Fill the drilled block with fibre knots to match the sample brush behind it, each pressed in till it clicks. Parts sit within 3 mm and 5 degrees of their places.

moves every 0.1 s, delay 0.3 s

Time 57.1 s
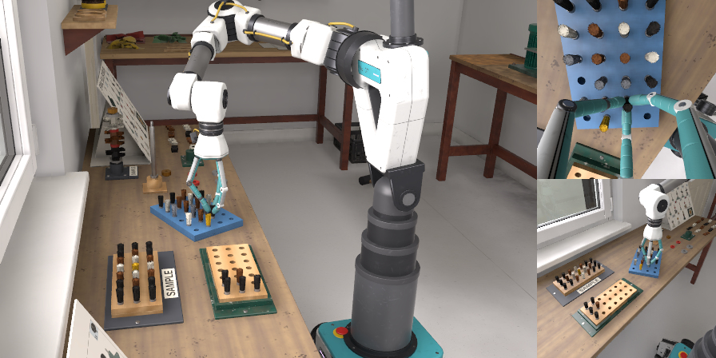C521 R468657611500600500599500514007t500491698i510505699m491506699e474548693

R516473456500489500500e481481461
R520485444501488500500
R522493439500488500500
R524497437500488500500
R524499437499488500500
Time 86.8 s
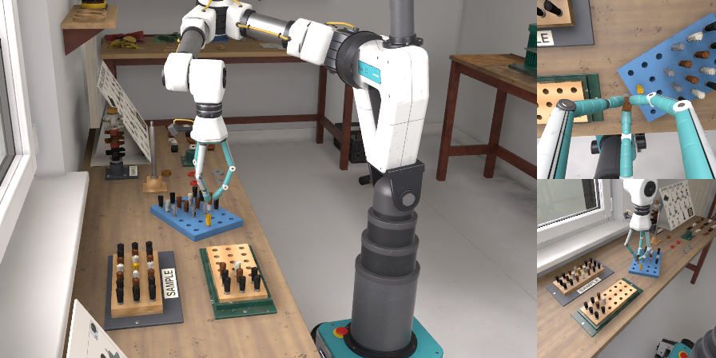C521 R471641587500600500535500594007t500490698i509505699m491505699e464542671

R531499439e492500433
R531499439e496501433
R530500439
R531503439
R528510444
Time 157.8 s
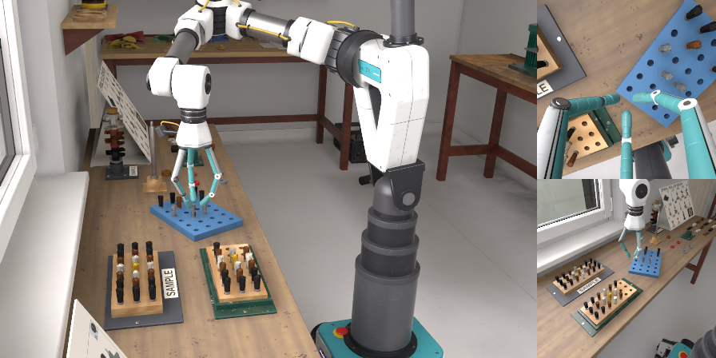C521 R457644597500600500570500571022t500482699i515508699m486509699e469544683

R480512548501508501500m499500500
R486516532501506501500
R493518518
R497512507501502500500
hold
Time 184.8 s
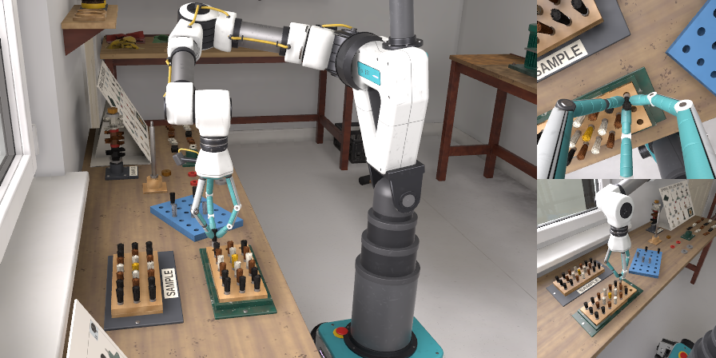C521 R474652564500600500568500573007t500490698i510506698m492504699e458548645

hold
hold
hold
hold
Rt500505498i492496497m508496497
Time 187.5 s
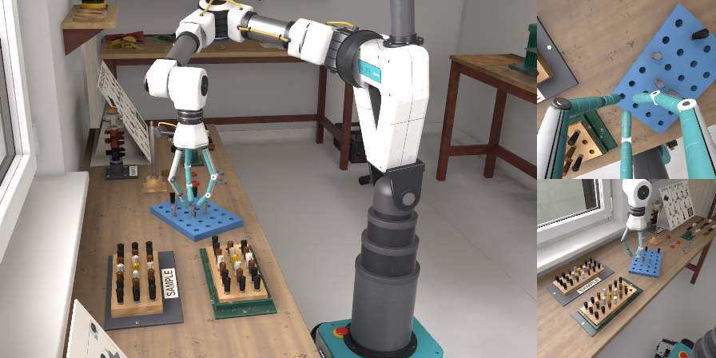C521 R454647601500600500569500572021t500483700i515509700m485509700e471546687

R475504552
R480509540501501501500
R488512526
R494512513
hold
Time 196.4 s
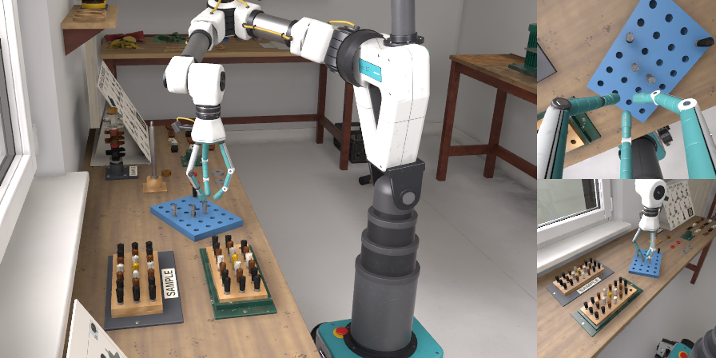C521 R465646611500600499570500571022t500482700i515509699m485509699e478547697

R481504555
R484508547
R489512531
R494514517
R498510506
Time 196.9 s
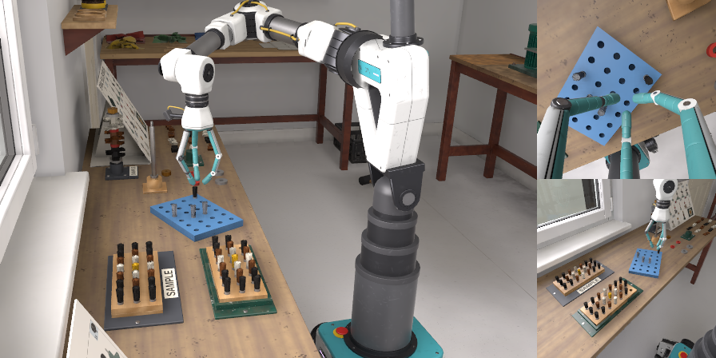C521 R456647636500600499570501571022t500482700i515509699m485509699e494552715

hold
hold
hold
R502500499
R502502499
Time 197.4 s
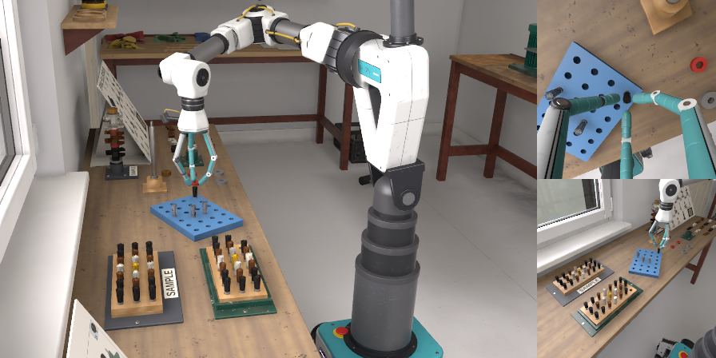C521 R453651643500600500570500571022t500482700i515509699m485509699e496554717

R503505499
R502508499
R502511499
R501512500
R501511500
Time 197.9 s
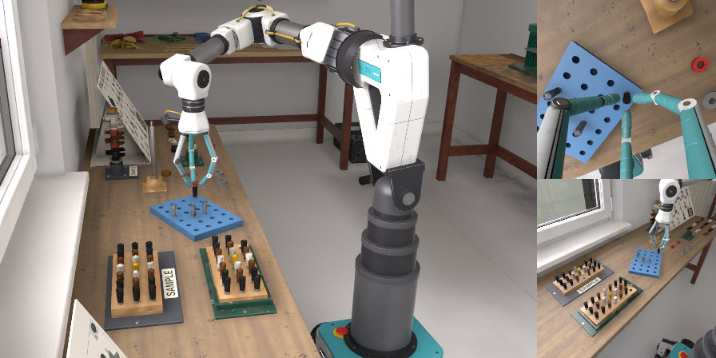C521 R453653643500600500570500571022t500482700i515509699m485509699e496555717

R501508500
R501505499
hold
hold
hold
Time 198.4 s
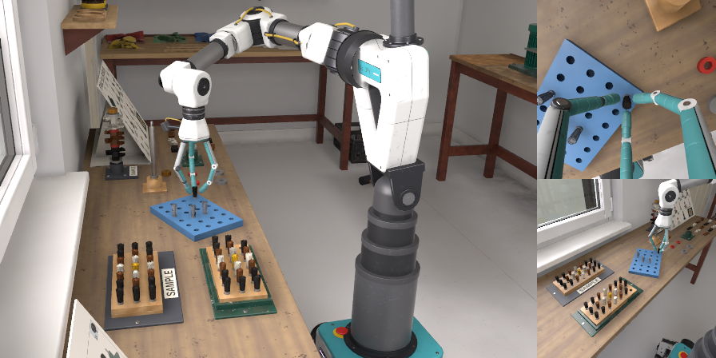C521 R453658643500600500570500571022t500482700i515509699m485509699e495556716

Rt500503500i498499500m502499500
Rt500506500i496498500m504498500
hold
Rt500506500i496498500m504498500
Ri496498500m504498500
Rt500503499i497498499m503498499
Rt500508497i491494496m509494496
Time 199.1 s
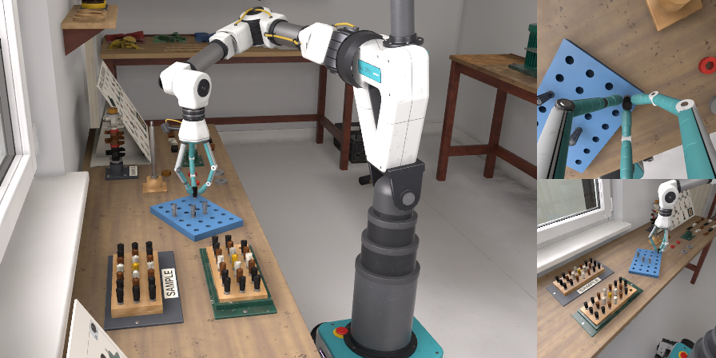C521 R453658643500600500570500571013t500488700i511507699m489507699e495556716

Rt500513495i485491493m515491493
R501497500t500513495i484490493m516490493
R501489500m516491493
R502479498
R504465493
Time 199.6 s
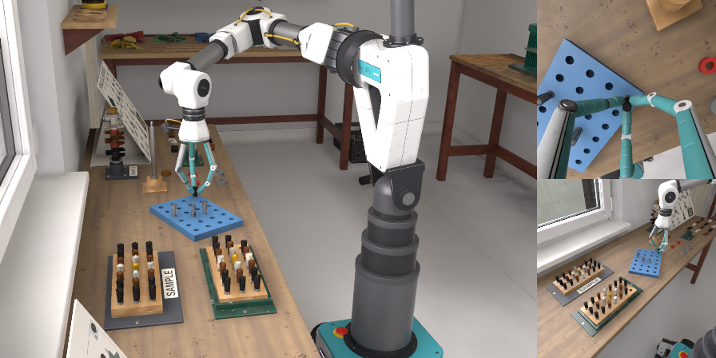C521 R453658643500600500570500571008t500491699i509506699m491506699e495556716

R508457484
R515462467
R523475452
R528488441
R530495436
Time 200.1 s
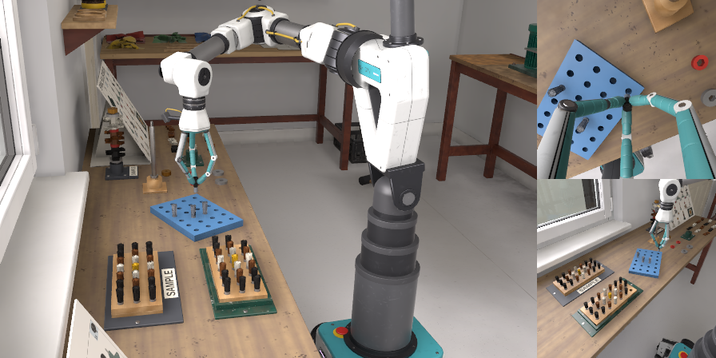C521 R455647640500600500570500571007t500491699i509506699m491506699e495553716

R531498435e458486453
R531499435
R531499436
R531499436
R531499436e467494436
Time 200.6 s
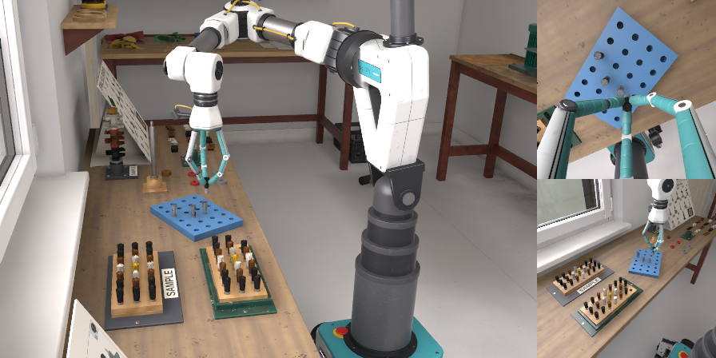C521 R466642615500600501570500571007t500491699i509506699m491506699e477547697

R531499436e471494432
R531500435e475495430
R530502437e480501431
R528509444e485506437
R523516454e490510446
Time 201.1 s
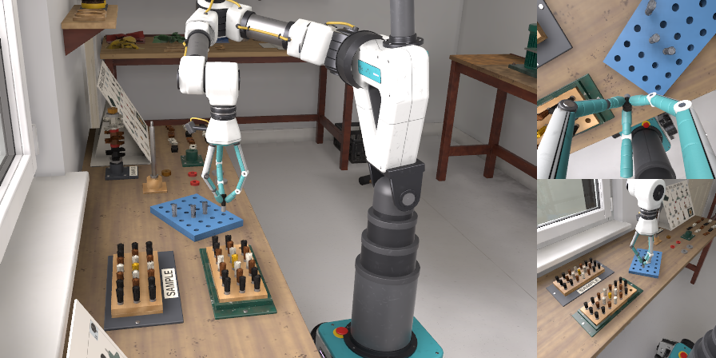C521 R479642588500600501570500571007t500491699i509506699m491506699e463543667

R515521470
R508520484
R503514495
hold
hold
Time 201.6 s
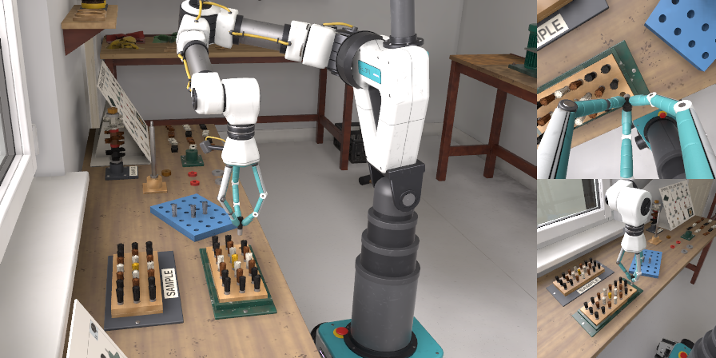C521 R489648568500600501570500571007t500491699i509506699m491506699e458547644

hold
hold
R501502499
R501505499
R501509499
R501510499
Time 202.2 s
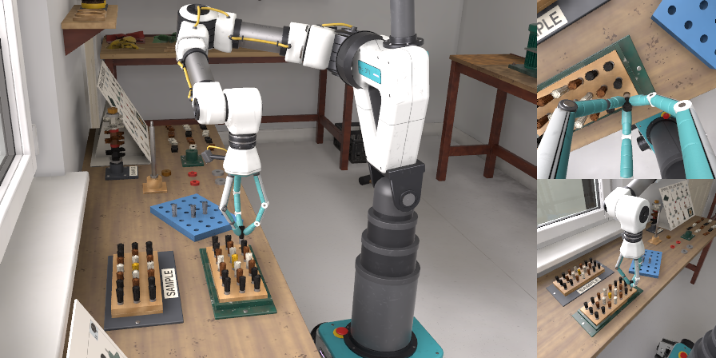C521 R489651567500600500570500571007t500491699i509506699m491506699e458548644

R501510499
R501508499
R501505500
hold
hold
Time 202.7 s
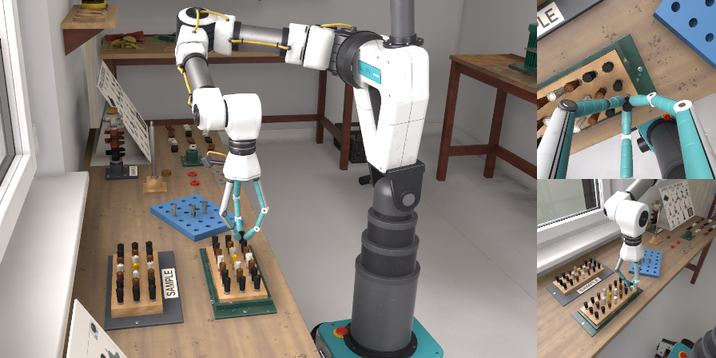C521 R489655567500600500570500571007t500491699i509506699m491506699e457551643

hold
Rt500509497i488493495m512493495
Rt500503499i496498499m504498499
Rt500499500i501500500m499500500
Rt500499500i501500500m499501500
Rt500498500i502501500m499501500
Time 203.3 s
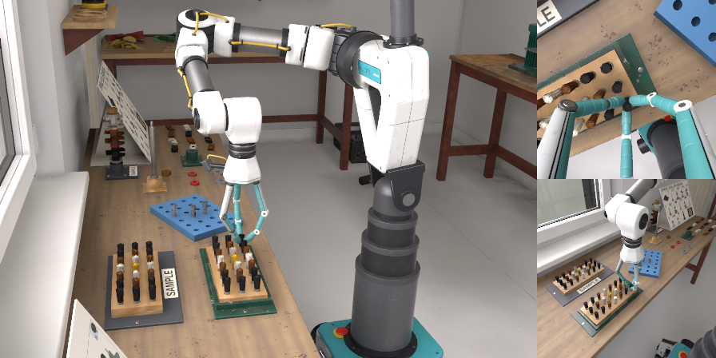C521 R489656567500600500570500571008t500491699i509506699m491506699e457551643

Rt500498500i502501500m498501500
Rt500494500i504502500m496502500
hold
Ri502501500
hold
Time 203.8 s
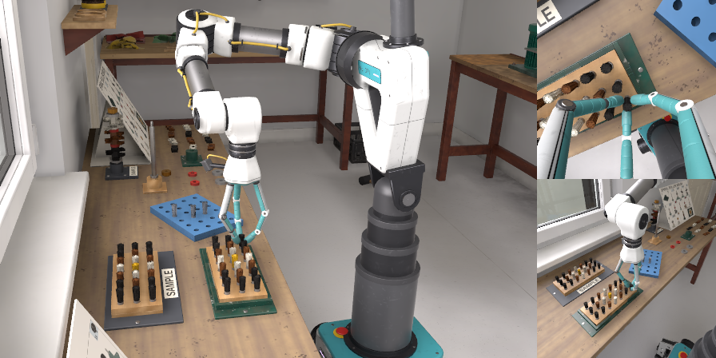C521 R489656567500600500570500571014t500488699i512507699m488507699e457551643

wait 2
R501493499
R501486499
R501480500
R502480500
R502485500
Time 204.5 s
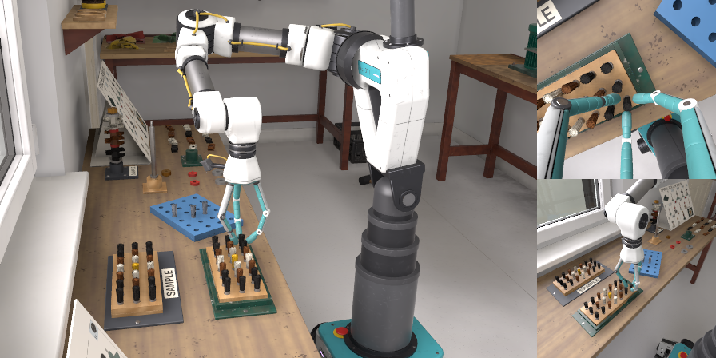C521 R489655567500600500570500571021t500483699i515509699m485509699e458550643

hold
hold
hold
hold
hold
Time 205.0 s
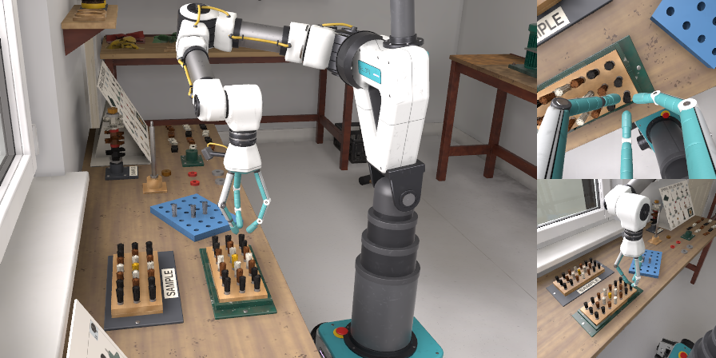C521 R489649567500600500570500571021t500483699i515509699m485509699e458547645

R501500500
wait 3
Rt500503501i497498501m503498501
hold
Rt500503501i497498501m503498501
Rt500505500i495497500m505497500
Rt500506500i495497500m505497500
Rt500506499i494497499m505497499
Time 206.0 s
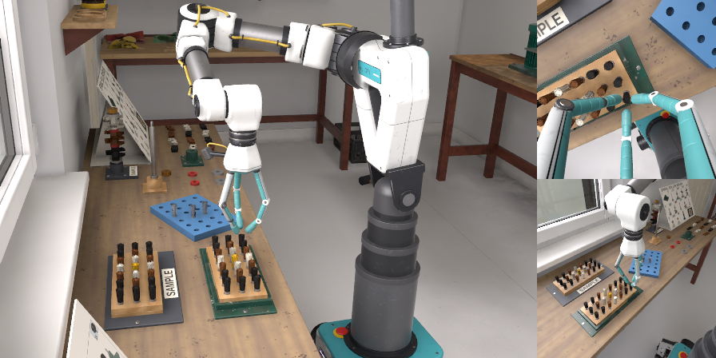C521 R489649567500600500570500571015t500486700i512507700m488507700e458547645

Ri497498499m503498499
hold
Rt500501500
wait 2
R501507499
R501514499
R501520500e499510497
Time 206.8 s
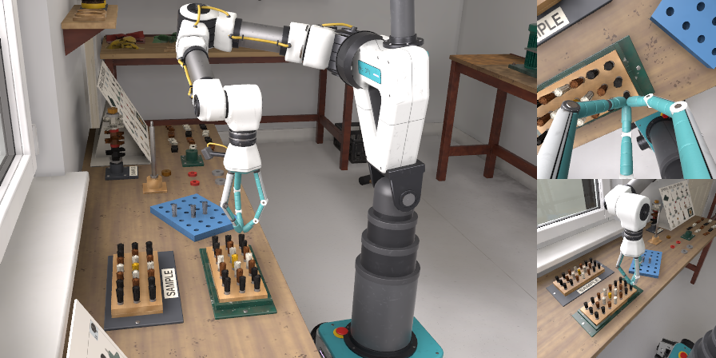C521 R489649567500600500570500571001t500493700i506504699m494504699e458547645

R501518500
R501517500i500500501m502499500
hold
R500516500m501499501
hold
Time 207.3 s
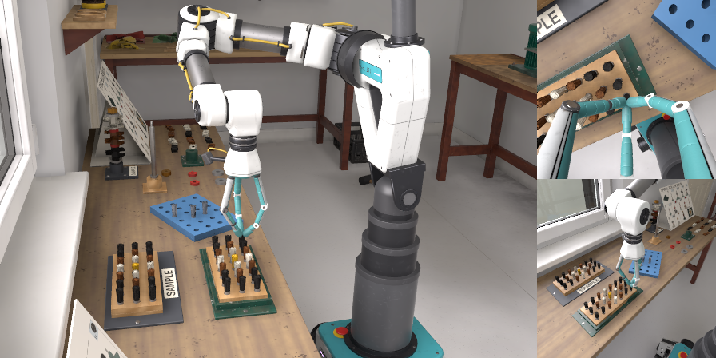C521 R489652567499600500570501571001t500494699i506504697m493505699e458549644

hold
R501505500i500499501
R501495500
R499490500
R496487499
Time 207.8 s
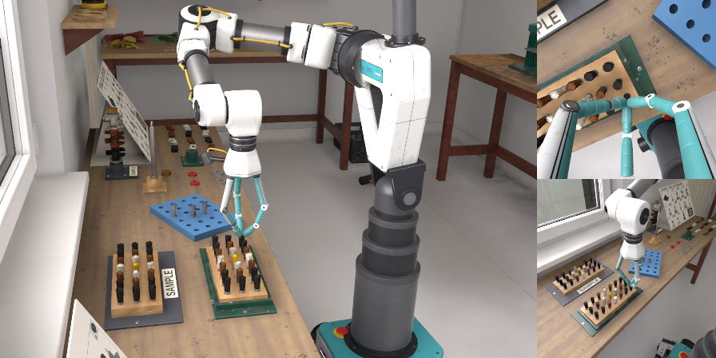C521 R489652567500600500570501571001t500494699i506504697m493505699e458549644

R486489496
R477495494
R478501495
R488505497
R497509499
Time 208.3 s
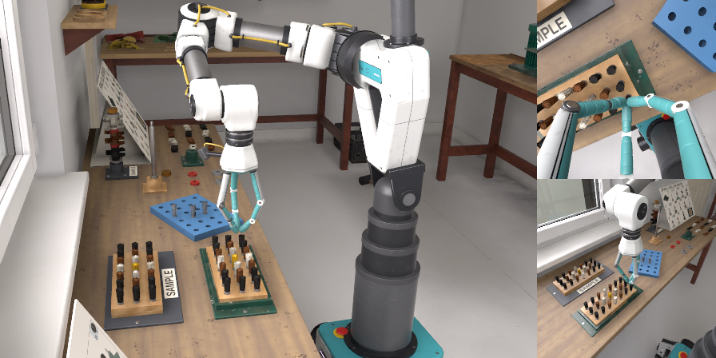C521 R484649566500600500570500571001t500493700i506504698m494504700e458547645

R501513499
R501516499
R501518500
R500518501
hold
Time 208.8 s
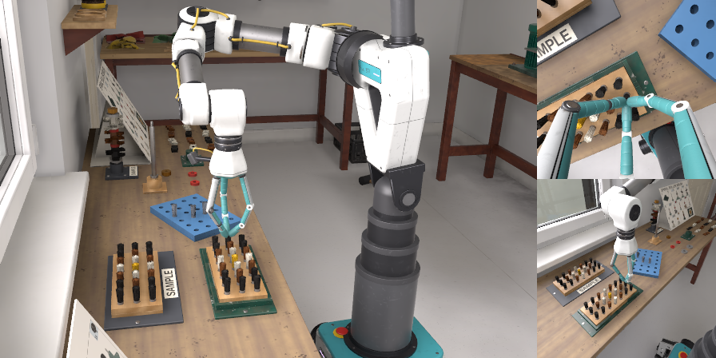C521 R481652565500600500570500571001t500494700i506504698m495504698e458550645

R500517500
hold
hold
R500505500m500499501e500500500
R500495500e500494504
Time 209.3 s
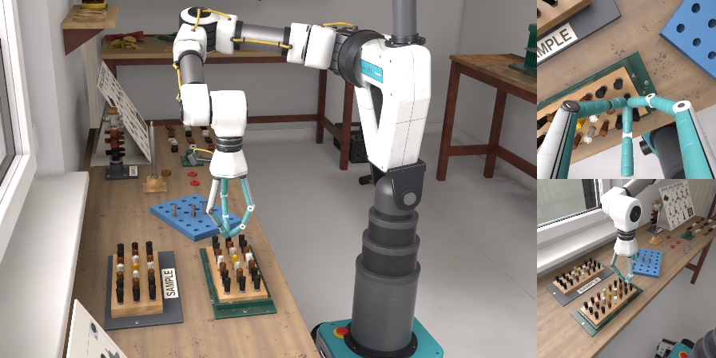C521 R481652565500600499570501571001t500495699i507505697m495505697e458550645

R499490500e501492504
R496487499
R486489496
R477495494
R479502495
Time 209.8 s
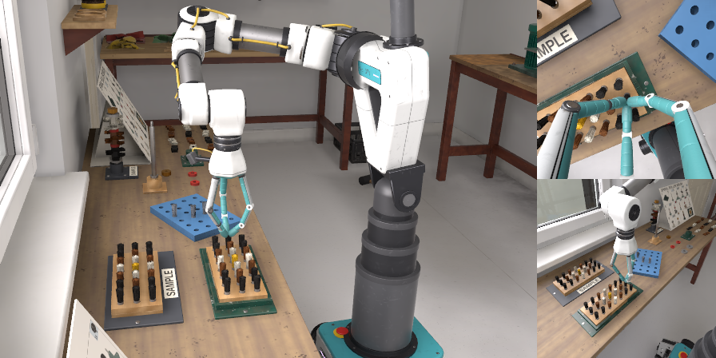C521 R481650565500600500570500571001t500494700i506504698m494504699e458548646

R488506497
R498509499
R501512499
R501516499
R501517499
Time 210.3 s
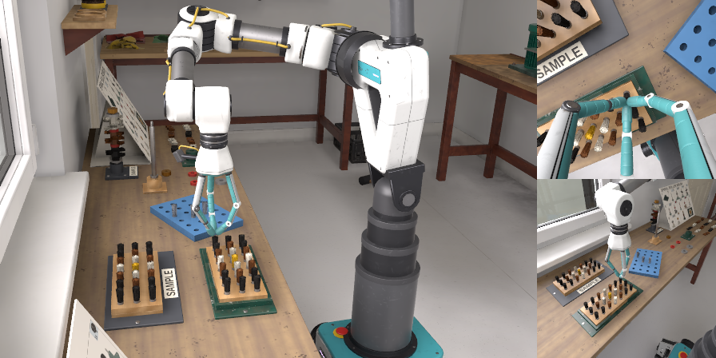C521 R474651564500600500570500571001t500494700i506504698m494504699e458549646

R501518500
R501517500
hold
hold
R501505500
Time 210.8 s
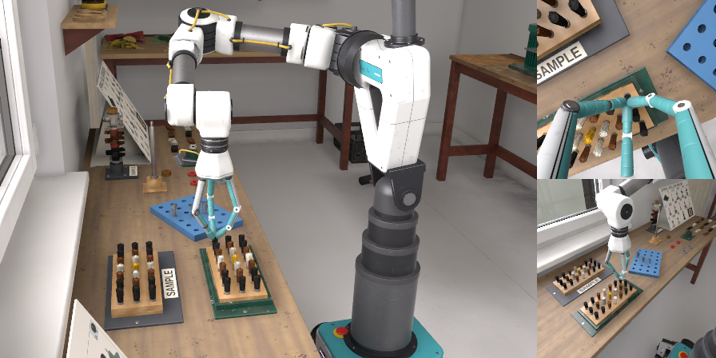C521 R474652563499600500570501571001t500494699i507504697m495505697e458551646

R502494500
R502489499
R503487495e501491499
R505489484
R507495474
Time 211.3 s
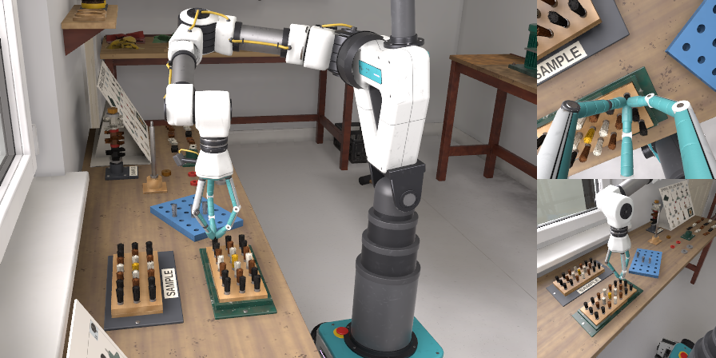C521 R474651563500600500570500571001t500493700i506504698m494504698e458550646

R506502476
R504506486
R502510496
R501513500
R501516500
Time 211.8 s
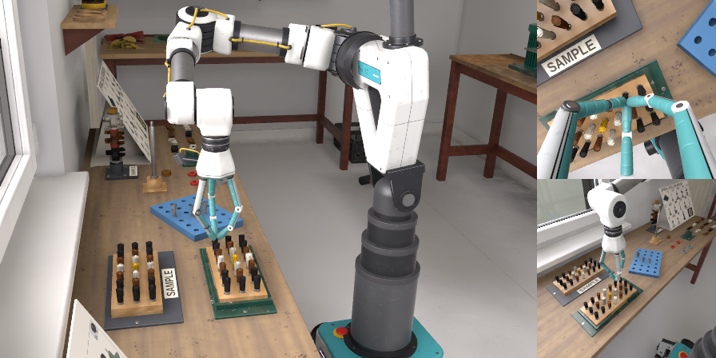C521 R475650556500600500570500571001t500493700i506504698m494504699e458549638

R501518500
R501518501
hold
hold
R501505501
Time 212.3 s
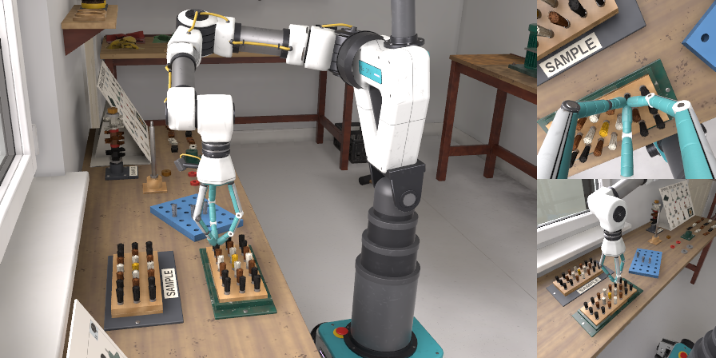C521 R475652556499600500570501571001t500494699i507504697m495504697e457551638

R501494501
R503489501
R507487501
R519489503
R527495505e501494500
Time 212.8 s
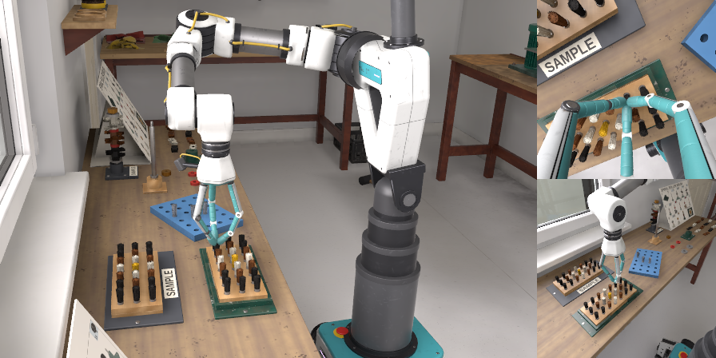C521 R475651556500600500570500571001t500493700i506504698m494504698e457551638

R524501504e501497497
R514506502
R505510500
R502514500
R501516500
